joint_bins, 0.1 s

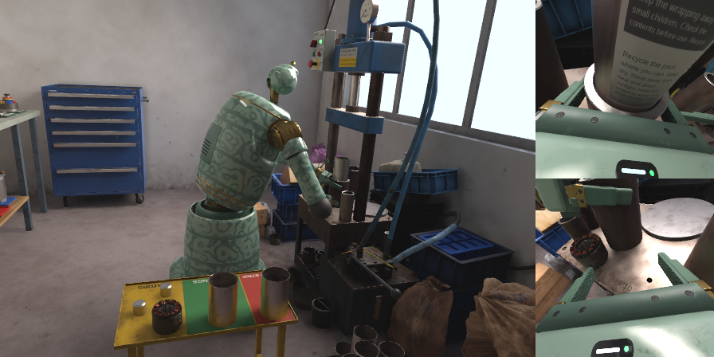R joints 48 29 -71 109 -12 -48 -105, 559 2 515, 74 52 -43, 57 -82 -1, 110. L joints 66 40 -68 95 14 -14 -131, 694 85 571, 69 -64 -33, -66 -75 5, 106. Torso joints 36. Base. Camera -425 -1519 1141, 37 88 -28, 93 -38 5

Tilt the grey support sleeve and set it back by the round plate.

116 119 130 136 125 105 131 255 123 126 132 128 121 128 126 221 128 128 128 128
